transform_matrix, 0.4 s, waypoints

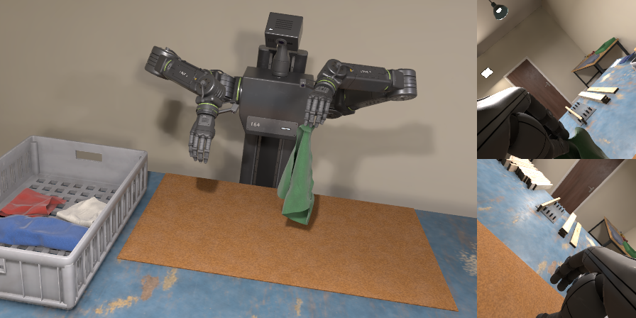R 610 -168 228, 10 0 -99, 99 3 10, 38, tips 13 14 105, 18 65 105, 4 64 106, -11 65 103, -23 66 92. L 581 107 362, 48 -12 -87, -84 21 -50, 0, tips 11 -32 104, 17 -43 106, 3 -42 106, -11 -38 103, -23 -40 92. Base. Camera 1863 26 807, -91 -7 -41, -12 99 10
right matrix: -0.033 0.994 0.104 0.610 0.999 0.033 0.001 -0.168 -0.002 0.104 -0.995 0.228; gripper: 0.038; thumb: 0.013 0.014 0.105; index: 0.018 0.065 0.105; middle: 0.004 0.064 0.106; ring: -0.011 0.065 0.103; little: -0.023 0.066 0.092
left matrix: -0.245 -0.839 0.485 0.581 -0.969 0.212 -0.123 0.107 0.001 -0.500 -0.866 0.362; gripper: 0.000; thumb: 0.011 -0.032 0.104; index: 0.017 -0.043 0.106; middle: 0.003 -0.042 0.106; ring: -0.011 -0.038 0.103; little: -0.023 -0.040 0.092
base: 0.000 0.000 0.000

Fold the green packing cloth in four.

right matrix: -0.033 0.994 0.104 0.609 0.999 0.033 0.004 -0.171 0.000 0.104 -0.995 0.228; little: -0.023 0.067 0.092
left matrix: -0.245 -0.839 0.486 0.580 -0.970 0.213 -0.121 0.105 -0.002 -0.501 -0.866 0.363; thumb: 0.015 -0.054 0.094; index: 0.017 -0.030 0.100; middle: 0.004 -0.035 0.102
base: 0.000 -0.001 0.000
